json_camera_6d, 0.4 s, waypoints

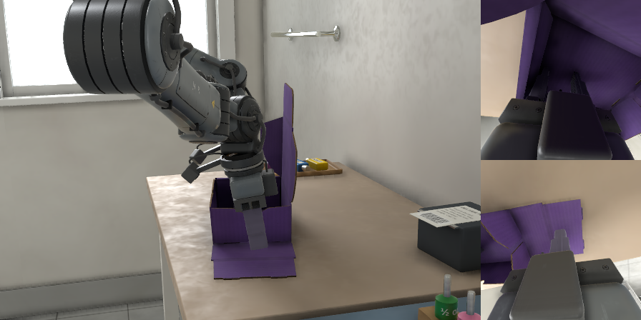R 29 133 963, 18 95 27, 2 27 -96, 0. L 6 107 1235, 9 97 22, 20 20 -96, 45. Base. Camera 1182, -3 -98 -21
{"right": {"position": [0.029, 0.133, 0.963], "rotation": [0.983, -0.183, -0.029, 0.022, 0.271, -0.962], "gripper": 0.000}, "left": {"position": [0.006, 0.107, 1.235], "rotation": [0.977, -0.125, 0.175, 0.198, 0.200, -0.960], "gripper": 0.045}, "base": [0.000, 0.000, 0.000]}

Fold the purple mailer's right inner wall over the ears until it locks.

{"right": {"position": [0.018, 0.172, 0.911], "rotation": [0.997, -0.071, -0.006, 0.008, 0.196, -0.981], "gripper": 0.000}, "left": {"position": [0.004, 0.105, 1.233], "rotation": [0.994, -0.106, -0.006, 0.016, 0.209, -0.978], "gripper": 0.046}, "base": [0.000, 0.000, 0.000]}
